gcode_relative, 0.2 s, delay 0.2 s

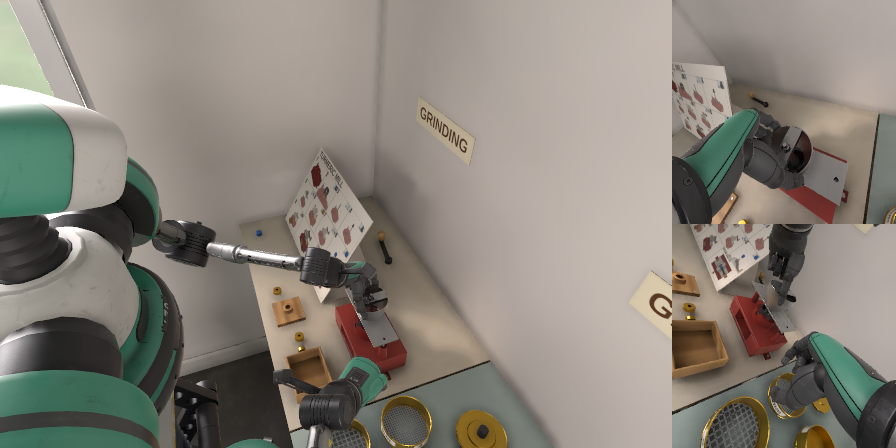R 382 -33 139, 14 11 -98, 75 64 17, 24, tips 15 19 124, 16 74 125, 6 43 74, -10 40 66, -21 39 59. L 482 150 171, 26 -24 -93, -67 -74 0, 52, tips 16 -2 125, 14 -93 126, 6 -45 63, -10 -43 56, -22 -41 51. Base. Camera 220 -404 906, 24 73 -64, 94 -33 -2

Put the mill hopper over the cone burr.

T1 G91 G1 X0.0 Y0.0 Z0.0 A0.0 B0.0 C0.0 S24.4
T2 G91 G1 X0.0 Y0.0 Z0.0 A0.0 B0.0 C0.0 S37.2
